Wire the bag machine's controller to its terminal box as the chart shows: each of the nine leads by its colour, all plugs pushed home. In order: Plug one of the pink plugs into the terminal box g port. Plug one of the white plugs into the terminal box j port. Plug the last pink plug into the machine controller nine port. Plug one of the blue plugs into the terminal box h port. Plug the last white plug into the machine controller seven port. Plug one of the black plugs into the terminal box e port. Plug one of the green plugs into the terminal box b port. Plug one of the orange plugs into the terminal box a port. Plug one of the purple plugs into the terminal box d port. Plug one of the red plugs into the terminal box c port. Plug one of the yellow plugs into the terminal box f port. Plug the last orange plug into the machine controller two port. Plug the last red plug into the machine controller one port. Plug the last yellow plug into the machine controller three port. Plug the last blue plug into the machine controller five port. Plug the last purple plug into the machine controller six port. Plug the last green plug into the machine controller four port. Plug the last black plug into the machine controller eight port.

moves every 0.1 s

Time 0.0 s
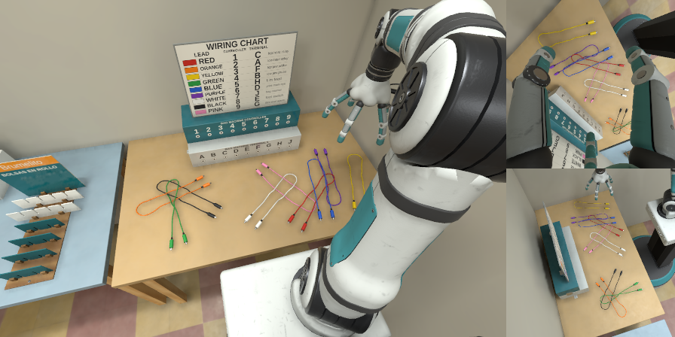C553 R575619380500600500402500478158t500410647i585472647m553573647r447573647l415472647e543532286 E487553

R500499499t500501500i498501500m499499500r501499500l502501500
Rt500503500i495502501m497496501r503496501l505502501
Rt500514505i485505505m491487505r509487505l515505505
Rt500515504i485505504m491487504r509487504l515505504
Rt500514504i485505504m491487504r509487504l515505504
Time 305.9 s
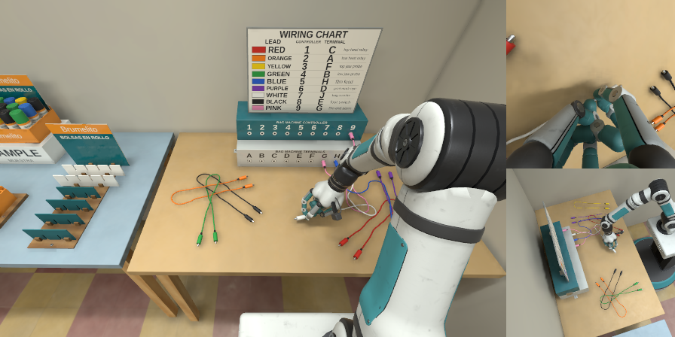C545 R550672363465594492451489587018t500524608i517498647m513513647r504493627l523509581e555543297 E500545

R500493499
hold
hold
R501499499
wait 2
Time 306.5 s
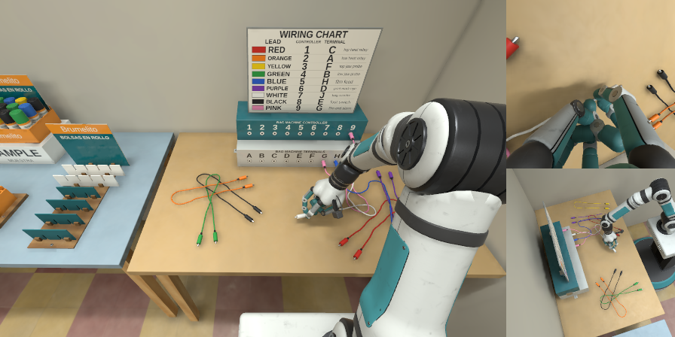C545 R550670363465593492451489587018t500524607i517498647m513513647r504492627l523509581e555542296 E500545

hold
hold
R494498504500505500500
R487498510500510500500
R483497515500513500500
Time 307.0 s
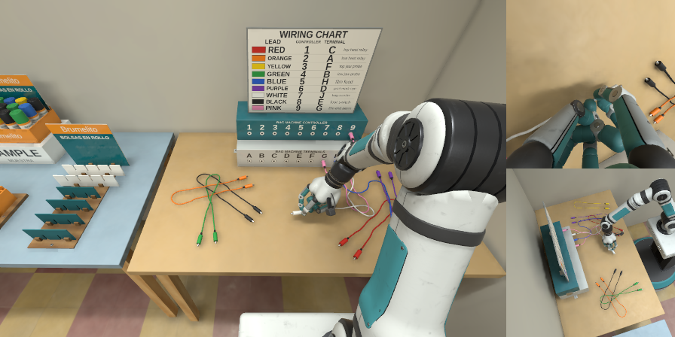C545 R546670367465594495460489591018t500524608i517498647m513513647r504492627l523509581e554542296 E500545

R482496517500516501500
R485494518501518501500
R491492519501519500500
R496491518501520500500
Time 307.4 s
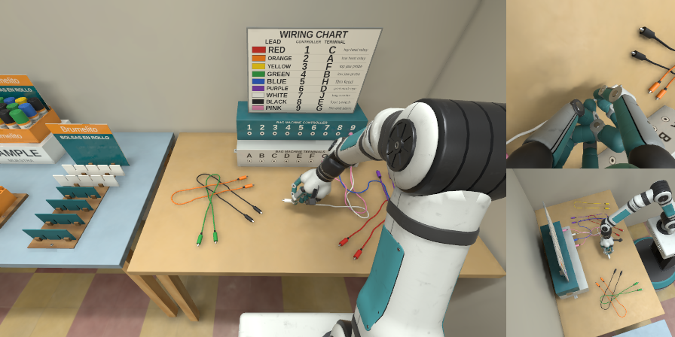C545 R541667376465594506487489598018t500523608i517498647m513513647r504492626l523509581e552542296 E500545

R500491516500522500500
R503491514500523500500
R504491513501523501500
R504491513501523501500
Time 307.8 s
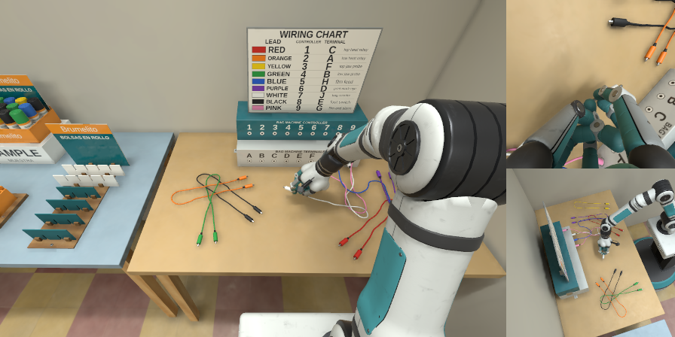C545 R542664383468593518521489597018t500524607i517498647m513513647r504492627l523509581e551541294 E500545

R506491513500523500500
R507491514500522500500
R508490514500521500500
R509489516501521500500
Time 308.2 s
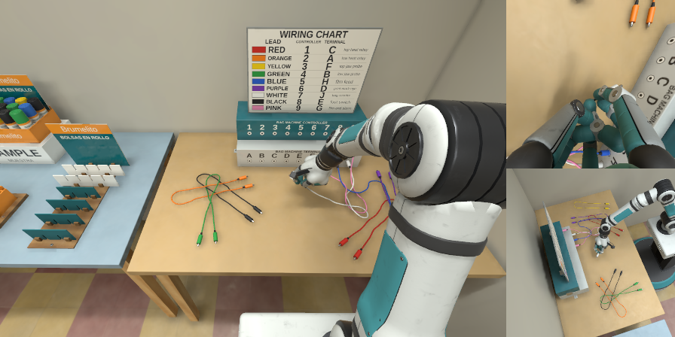C545 R545660389476593526552489585018t500523609i517498647m513513647r504492626l523509581e550540292 E500545

R512488517501520500500
R514488517500518500500
R516488517500518500500
R518488517500517500500
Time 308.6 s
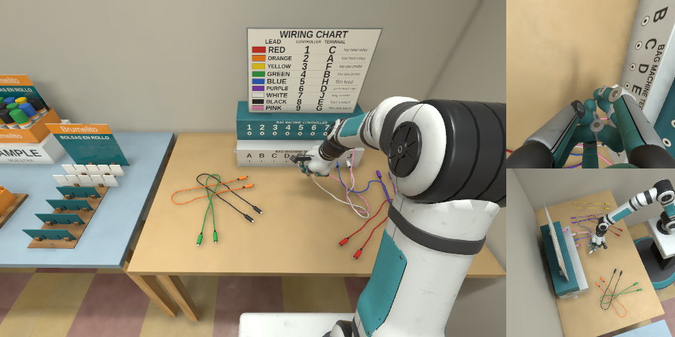C545 R552655398484593532574489567018t500524607i517498647m513513647r504492627l523509581e550540293 E500545

R520488517500516500500
R521488516500515499500
R523488516499514499500
R525488516497513499500
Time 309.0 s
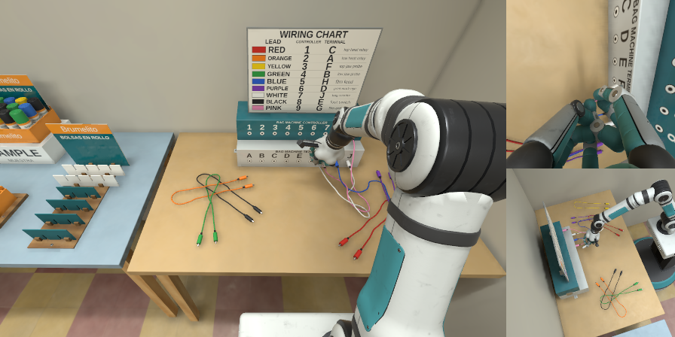C545 R561650405493594533587490549018t500524608i517498647m513513647r504492627l523509581e552542296 E500545

R526488517495512499500
R525488519495510499500
R524489521495508499500
R520491525494506499500
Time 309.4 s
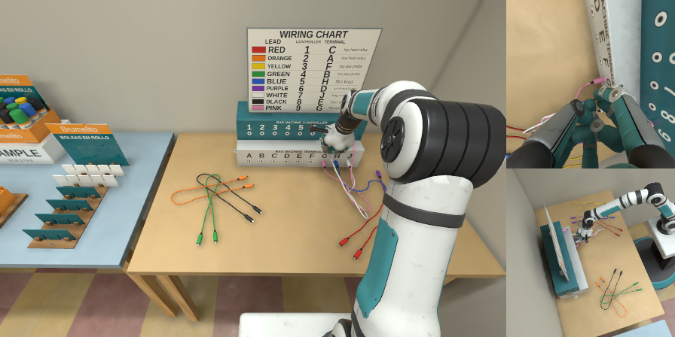C545 R572646414498597526593492537018t500523608i517498647m513513647r504492626l523509581e555546304 E500545

R514494528494504499500
R507498526496502499500
R502500520497501500500
R500499510
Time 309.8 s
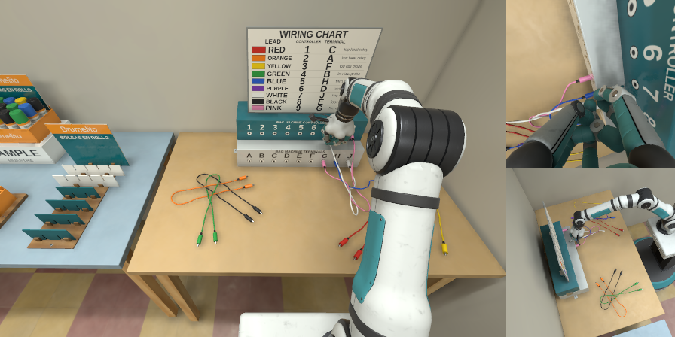C545 R575645424499598519594494534018t500524607i517498647m513513647r504492627l523509581e557555315 E500545

hold
hold
hold
hold
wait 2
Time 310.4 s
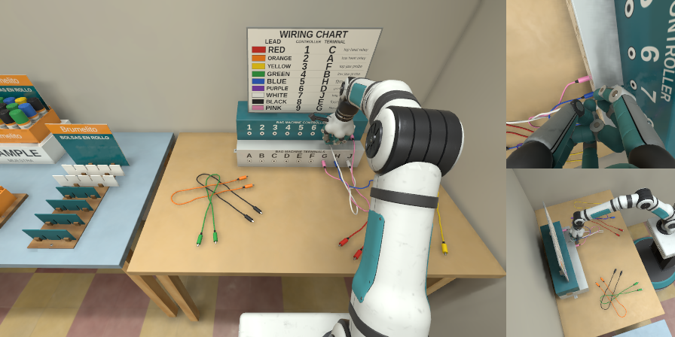C545 R575645424499598519594494534018t500523608i517498647m513513647r504492626l523509581e557556316 E500545

R501497502
R501495506
R501496507
R500497506
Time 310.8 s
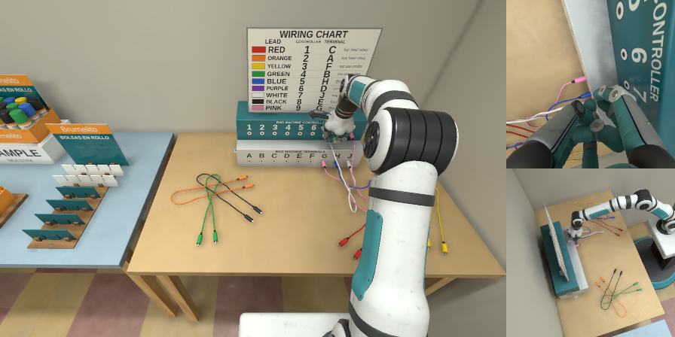C545 R575644427499598519594494534018t500524607i517498647m513513647r504492627l523509581e557557317 E500545

R500498504
R501499502
R501499501
R501499501
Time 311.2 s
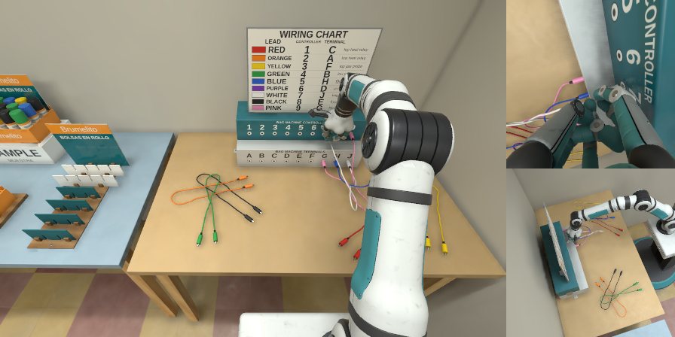C545 R575644429499598519594494534018t500523609i517498647m513513647r504492626l523509581e557559319 E500545

hold
hold
hold
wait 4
R499499500501502500500
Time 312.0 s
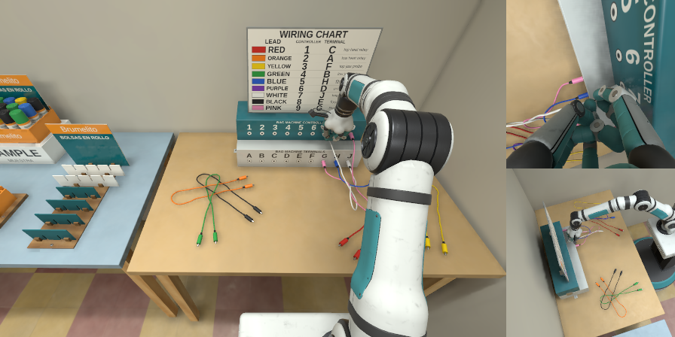C545 R575644429499598519594494534018t500524608i517498647m513513647r504492626l523509581e557559319 E500545

R498500500501503500500
R498500501502503500500
R498500501502503500500
R498500501502503500500
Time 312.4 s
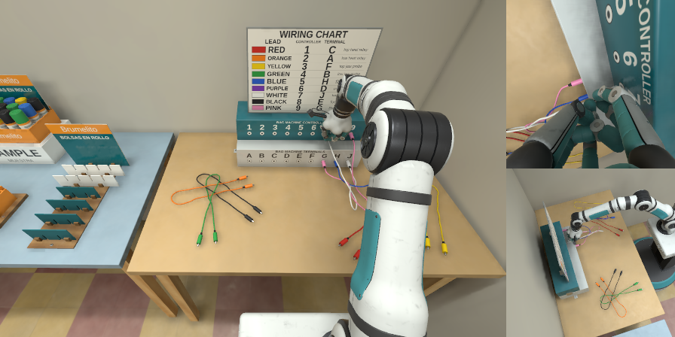C545 R574644429500598521595494529017t500524607i515497646m511513647r504492627l523509581e557558319 E500545

R498500501502503500500
hold
Ri493499499m494496500
Ri492497499
